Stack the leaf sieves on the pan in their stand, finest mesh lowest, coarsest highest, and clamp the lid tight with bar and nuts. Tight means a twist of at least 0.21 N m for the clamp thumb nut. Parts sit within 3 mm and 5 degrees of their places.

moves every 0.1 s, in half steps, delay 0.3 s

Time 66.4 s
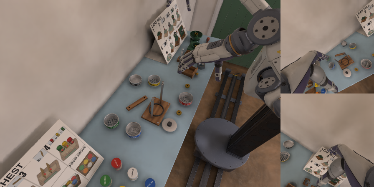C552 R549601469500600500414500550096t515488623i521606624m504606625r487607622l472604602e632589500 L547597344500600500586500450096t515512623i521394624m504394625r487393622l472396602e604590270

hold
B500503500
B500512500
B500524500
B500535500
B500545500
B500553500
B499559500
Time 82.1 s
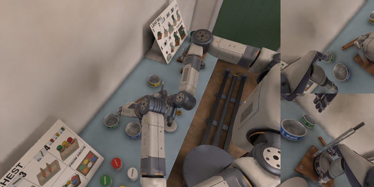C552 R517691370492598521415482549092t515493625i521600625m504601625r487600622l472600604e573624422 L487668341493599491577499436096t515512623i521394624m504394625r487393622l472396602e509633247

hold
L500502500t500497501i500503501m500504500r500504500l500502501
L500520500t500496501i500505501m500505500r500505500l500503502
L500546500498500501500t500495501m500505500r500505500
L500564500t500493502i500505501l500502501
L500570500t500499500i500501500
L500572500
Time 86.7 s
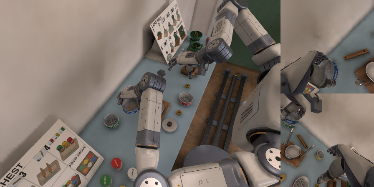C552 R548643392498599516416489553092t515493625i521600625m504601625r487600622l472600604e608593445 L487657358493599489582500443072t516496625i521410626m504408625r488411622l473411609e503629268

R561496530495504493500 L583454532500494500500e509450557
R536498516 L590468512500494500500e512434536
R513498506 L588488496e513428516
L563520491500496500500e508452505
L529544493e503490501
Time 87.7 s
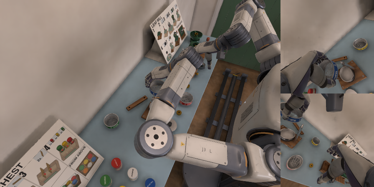C552 R571642404507599510418500557092t515493625i521600625m504601625r487600622l472600604e634598455 L518648373493599489587501450072t516496625i521410626m504408625r488411622l473411609e506609292

L498500501499500498500
L498500501
L500500500
L502504499t500483500i499506500
L501524502
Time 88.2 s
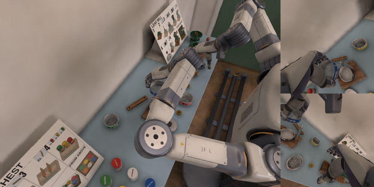C552 R571642404506599510418500557092t515493625i521600625m504601625r487600622l472600604e634598455 L519648373494599489587500450072t515496625i521410626m505408626r488411622l473411609e505610292

L500550504497500499500
L501570504
L501580502499500498500
L500582500t501483499m500506499e496540500
L500582500e499536503
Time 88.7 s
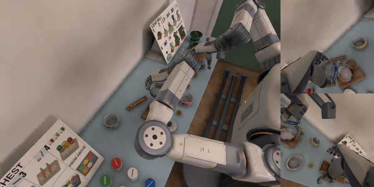C552 R571642404506599510418500557092t515493625i521600625m504601625r487600622l472600604e634598455 L519654373494599488587499450072t515496625i521410626m505408626r488411622l473411609e505613293

Re500498500 L502576499
L502568499
L500548500
L500534500
L500518500
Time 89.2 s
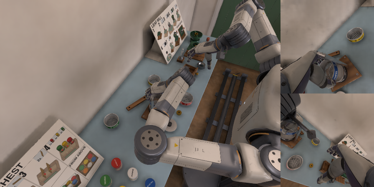C552 R571642404506599510418500557092t515493625i521600625m504601625r487600622l472600604e634598455 L519674374495599488587498450072t516496624i521410626m505407625r488411622l473411609e504623293

L500514500
L500508500
hold
hold
L500502500t500492500i500503500m500503500r500502500
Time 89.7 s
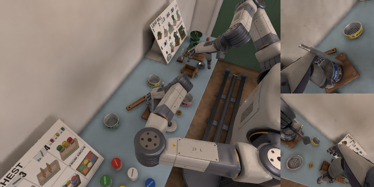C552 R571642404507599510418500557092t515493625i521600625m504601625r487600622l472600604e634598455 L519684374495599488587498450072t516496624i521410626m505407625r488411622l473411609e504628293

Lt500501500i500501500m500501500r500501500
Lt500502500i500498500m500498500r500498500l500498500
Lt500504500i500496500m500496500r500495500l500496499
Lt500510500i500490500m500490500r500488500l500489495
Lt499509500i500492500m500494500
Lt499505500
Ll499496498
Lt500499500
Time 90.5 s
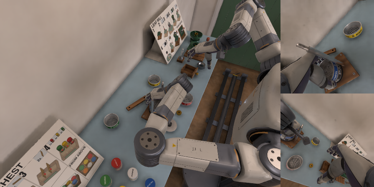C552 R571642404506599510418500557092t515493625i521600625m504601625r487600622l472600604e634598455 L519685374495599488587498450085t516503624i521404626m505402625r488405622l473406607e504628293

Lt500499500m499500500
hold
hold
R487526490 L498462501500502500500
R476554477 L493424503500504500500
R470574467 L477406507501506502500
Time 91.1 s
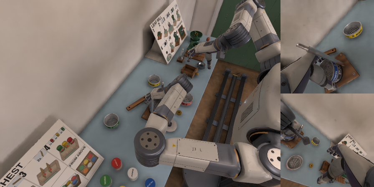C552 R571642404506599510418500557092t515493625i521600625m504601625r487600622l472600604e634598455 L519685374495599488587498450092t515507624i521400626m504399625r488399622l473402606e504628293

R468582461 L457412510500508500500
R473586457e415524479 L428444513500508500500
R476586456 L405482509500508500500
R483588455 L396504491503506501500e496502456
R489588461 L395514472503506501500
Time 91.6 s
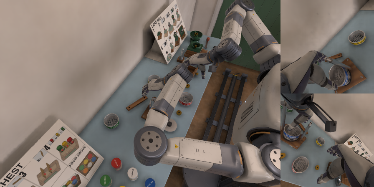C552 R565656398507599510418500557092t515493625i521600625m504601625r487600622l472600604e619602453 L514667375494599488585499447092t515507624i521400626m504399625r488399622l473402606e504620291

R495574476 L400514457501506502500
R499560487 L403514449501506502500
R500536496 L406514446503506501500
R500514500 L407516442503506501500e505508440
L409514441501506502500
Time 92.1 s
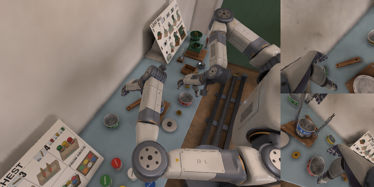C552 R561679388507599510418500557092t515493625i521600625m504601625r487600622l472600604e599612447 L487667371493599489581499441092t515507624i521400626m504399625r488399622l473402606e503621279

L411514442500506500500
L431512454
L448508466501502502500
L471504481
L491502493
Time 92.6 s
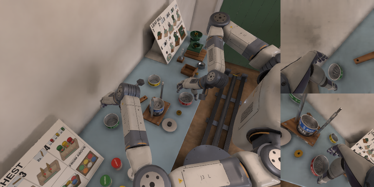C552 R561684387506599510418500557092t515493625i521600625m504601625r487600622l472600604e598616446 L464670357492599490578500437092t515507624i521400626m504399625r488399622l473402606e504624264

L500500500
L500500500
hold
hold
R500524500
R500548500
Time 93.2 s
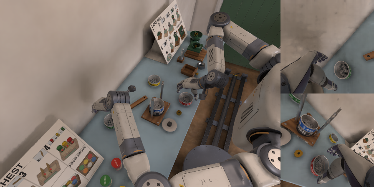C552 R561684387506599510418500557092t515493625i521600625m504601625r487600622l472600604e598616446 L454672351492599490577500436092t515507624i521400626m504399625r488399622l473402606e504625261

R500552500
R500542500
R500526500
R500512500
hold
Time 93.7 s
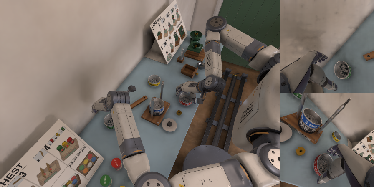C552 R561692387507599510418500557092t515493625i521600625m504601625r487600622l472600604e596621446 L454672351492599490577500436092t515507624i521400626m504399625r488399622l473402606e504625261

hold
hold
Rt500511500i500488500m500488500r500489500l500490504
hold
Rt500509499i500490499m500488500r500489500l500492503
Rt500497499i500501499m499500500l500496501
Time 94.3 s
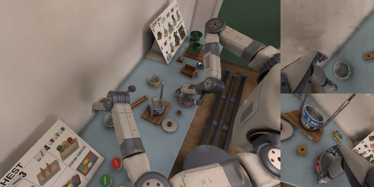C552 R561696387506599510418500557091t515494625i521600626m504600625r487600622l472600605e596623446 L454672351492599490577500436092t515507624i521400626m504399625r488399622l473402606e504625261

Rt500505501i500499500m499500500
Rt500514502i499496501m500499500
Rt500517501i499492501m500495500
hold
Rt500515500i500490500m500492499r500497500l500499500
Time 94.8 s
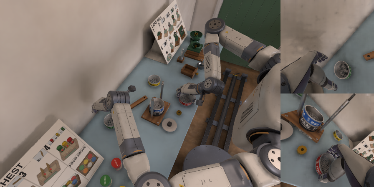C552 R561696387506599510418500557076t516500624i521590625m504591625r488587622l473588609e596623446 L454672351492599490577500436092t515507624i521400626m504399625r488399622l473402606e504625261

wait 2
Ri500492500m501494500
hold
R501482497
R500448496
R496420489500498500500
R493406477500496500500
R486412458500496500500e476422466
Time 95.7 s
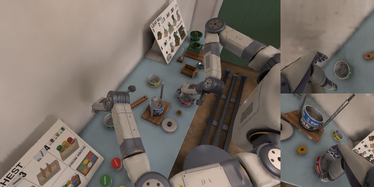C552 R561694387507599510418500557072t516502625i522589625m504591625r487586622l473587609e596622446 L454672351492599490577500436092t515507624i521400626m504399625r488399622l473402606e504625261

R478426438499496498500e457412439
R464442428
R449446430502496499500
R436446441
R427446455500496500500
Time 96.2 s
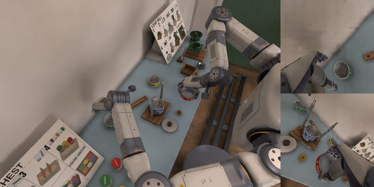C552 R558672378506599510417500555072t516502625i522589625m504591625r487586622l473587609e592604439 L455672351492599490577500436092t515507624i521400626m504399625r488399622l473402606e504625261

R419446469498496501500
R414444484
R413448503498498501500
R412454523501496502500
R423468534501496502500
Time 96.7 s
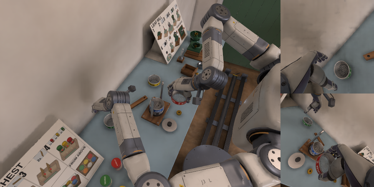C552 R540657364507599511415500552072t516502625i522589625m504591625r487586622l473587609e582596425 L454672351492599490577500436092t515507624i521400626m504399625r488399622l473402606e504625261

R440490534
R463504525
R481504512
hold
R500500500
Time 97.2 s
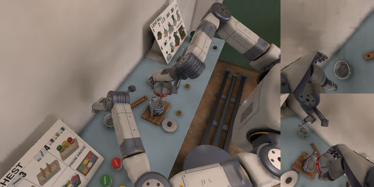C552 R519647369507599511414501550072t516502625i522589625m504591625r487586622l473587609e581594423 L454672351492599490577500436092t515507624i521400626m504399625r488399622l473402606e504625261

hold
hold
R499528503
R499556503498498501500
R501576502
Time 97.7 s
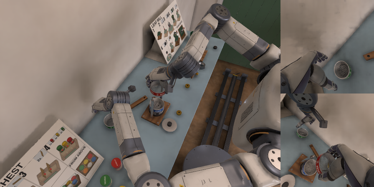C552 R517648370506599511414500550072t516502625i522589625m504591625r487586622l473587609e581595423 L454672351492599490577500436092t515507624i521400626m504399625r488399622l473402606e504625261

R500584500
R500584500
R500576500
R502556499
R502534499
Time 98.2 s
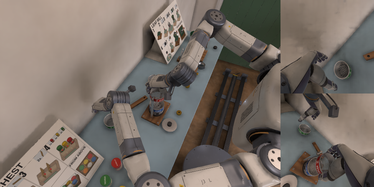C552 R517663371506599510413500550072t516502625i522589625m504591625r487586622l473587609e579603424 L454672351492599490577500436092t515507624i521400626m504399625r488399622l473402606e504625261

R500520500
R500516500
R500510500
hold
hold
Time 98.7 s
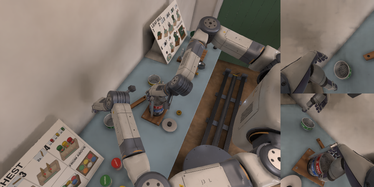C552 R517676370506599510413500550072t516502625i522589625m504591625r487586622l473587609e576610424 L454672351492599490577500436092t515507624i521400626m504399625r488399622l473402606e504625261

Rt500508500i499496500m500497500
Rt500499500i500499500m500499500r500499500
Rt500498500i500502500m500502500r500502500l500501500
Rt500496500i500504500m500505500r500505500l501502500
Rt500493500i500511500m500510500r500513500l500509498
Rm500508500r500512500l500510497
Rt500497500r500509499l499509497
Rm500501500l500505498
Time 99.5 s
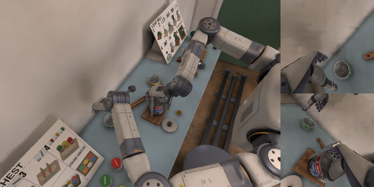C552 R517678371506599510413500550076t516500625i521590625m504592625r487587622l473588609e576610424 L454672351492599490577500436092t515507624i521400626m504399625r488399622l473402606e504625261

Rr500501500
hold
hold
R498470501500498500500 L506526510
R495440504500494500500 L510552520
R477434519500488500500 L512558519
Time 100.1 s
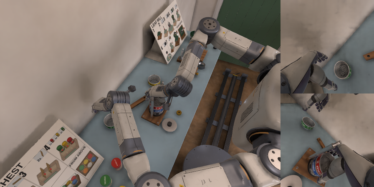C552 R517678370506599510413500550092t515493625i522601625m504601625r487601622l473599605e576611424 L454672351492599490577500436092t515507624i521400626m504399625r488399622l473402606e504625261

R459446539500484500500 L508548516
R444476560500486500500 L506530510e500506504
R438506573500486500500 L502514506
R456524586500486500500
R475526596501488502500
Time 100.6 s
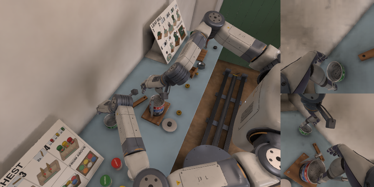C552 R511665376505599510409500541092t515493625i522601625m504601625r487601622l473599605e580605427 L457684355492599490577500436092t515507624i521400626m504399625r488399622l473402606e504630264

R491528600501488502500
R504528599500488500500
R520528595500488500500
R536526589501488502500
R556528579501488502500
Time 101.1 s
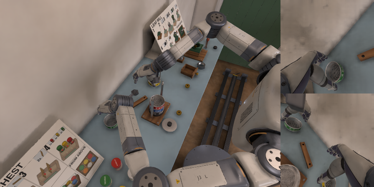C552 R502671401504599511405500530092t515493625i522601625m504601625r487601622l473599605e588611438 L457684355492599490577500436092t515507624i521400626m504399625r488399622l473402606e504630265

R565530569500488500500e580508546
R552536546500492500500e560514533
R529540525500496500500e532518517
R513532510
R503514503
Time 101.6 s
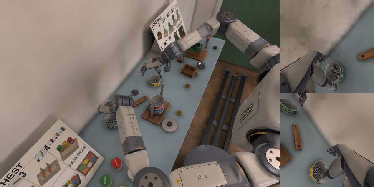C552 R513678421502599512402500520092t515493625i522601625m504601625r487601622l473599605e608615452 L457684355492599490577500436092t515507624i521400626m504399625r488399622l473402606e504630265

hold
R501500502
hold
hold
L500524500
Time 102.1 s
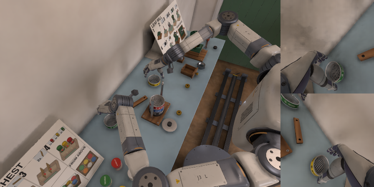C552 R517684425502599512402500518092t515493625i522601625m504601625r487601622l473599605e612618454 L457684355492599490577500436092t515507624i521400626m504399625r488399622l473402606e504630265

L500546500
L502552499
L500542500
L500528500
L500512500
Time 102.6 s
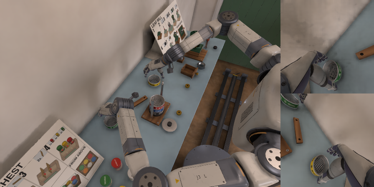C552 R517684425502599512402500518092t515493625i522601625m504601625r487601622l473599605e612618454 L457689355492599490577500436092t515507624i521400626m504399625r488399622l473402606e504632265

hold
hold
hold
Lt500488500i500510499m500512500r500512500l500511504
Ll500512504
Lt500490500i500508499m500512500r500512500l500507502
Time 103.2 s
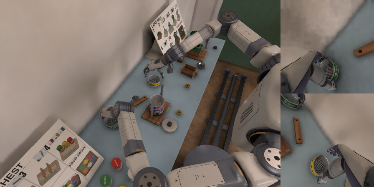C552 R517684425502599512402500518092t515493625i522601625m504601625r487601622l473599605e612618454 L457696355492599490577500436092t515507624i521400626m504399625r488399622l473402606e504635265

Lt500501500i500499500m501500500r500504500l499498499
Lt500494501i500501501m500501500l499494498
Lt500485501i500505501m500502500
Lt500481501i500508501m500504500
Lt500484500m500505500r500503500
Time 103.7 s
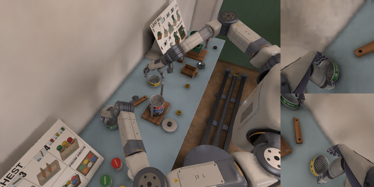C552 R517684425502599512402500518092t515493625i522601625m504601625r487601622l473599605e612618454 L457696355492599490577500436076t516500624i521409625m504408625r488412622l473416610e504635265

Li500508500m500506499l499497499
hold
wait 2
L514470508
L531442518500498500500
L548426531500496500500
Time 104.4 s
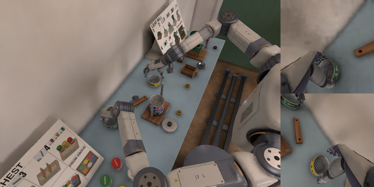C552 R517684425502599512402500518092t515493625i522601625m504601625r487601622l473599605e612618454 L457696355492599490577500436073t516497625i521410626m504408625r487412622l473414610e504635265

L564428538500494500500e495466521
L572432543500494500500e494462530
L573436545499494498500
L576440546499494498500
L577440545500494500500
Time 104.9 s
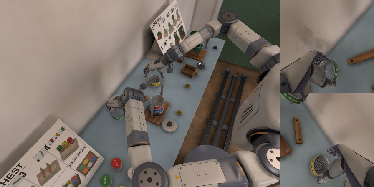C552 R517684425502599512402500518092t515493625i522601625m504601625r487601622l473599605e612618454 L469680362492599490579501438073t516497625i521410626m504408625r487412622l473414610e503629268

L580440540500492500500t499484499m501505500r501503500
L581440537499492498500
L584440530499494498500e506458549
L585440521498494501500
L587442503498494501500
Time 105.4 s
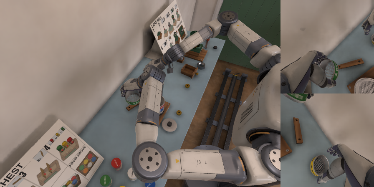C552 R517684425502599512402500518092t515493625i522601625m504601625r487601622l473599605e612618454 L490663374493599490583501444073t516497625i521410626m504408625r488412622l473414610e503621280

L587450488499494498500
L571470479499494498500
L552490480500496500500
L530500488
L511500496
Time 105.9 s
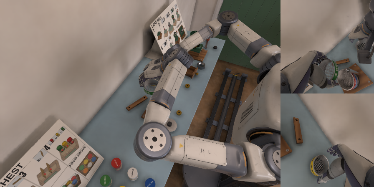C552 R517684425502599512402500518092t515493625i522601625m504601625r487601622l473599605e612618454 L513649375493599490586500449073t515497624i521410626m504408625r488412622l473414610e505611290

R500500500 L502500499
hold
hold
L500530500497498499500e498508501
L500562500e497522503
L498580501
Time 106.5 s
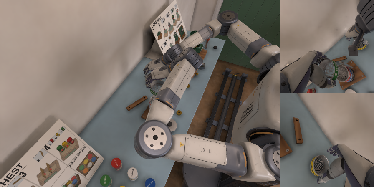C552 R517684425502599512402500518092t515493625i522601625m504601625r487601622l473599605e612618454 L519648373493599490586500450073t515497624i521410626m504408625r488412622l473414610e505610292

L498582501
L500566500
L502540499501500502500
L502526499
L500520500
